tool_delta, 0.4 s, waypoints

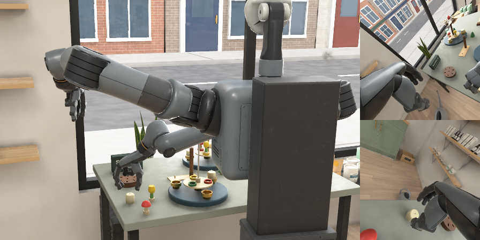R -175 604 1488, 0 100 -1, -96 0 28, 46, tips 17 16 124, 26 78 125, 6 78 124, -13 40 66. L -349 358 1518, 0 100 1, -10 1 -100, 48, tips 17 -15 124, 26 -79 125, 6 -79 125, -13 -40 67. Base. Camera 670, 0 24 97, 100 -1 0

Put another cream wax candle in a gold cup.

R499498510500500500492t500506500i500495500m500495500r500500500 L500500500500500500501t499501500i500500500m500500500r500500499 B500500500
